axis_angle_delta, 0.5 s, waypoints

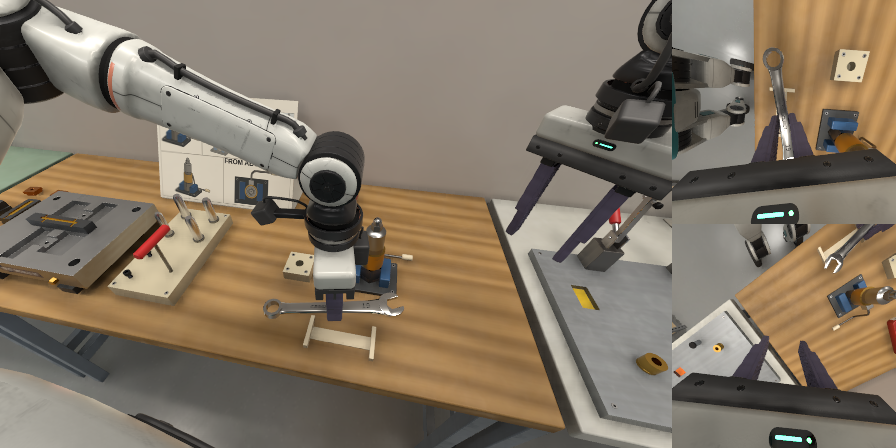R 504 -154 222, 1 0 -100, 54 84 0, 55. L 368 113 96, -2 -1 -100, 93 37 -2, 19. Camera 148 29 499, 69 25 -68, 35 -94 0

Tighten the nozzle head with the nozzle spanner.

right position: 0.0 0.0 0.0
left position: -0.8 -1.4 -7.1; rotation: -0.05 -0.01 -1.00 13.3; gripper: 0.0
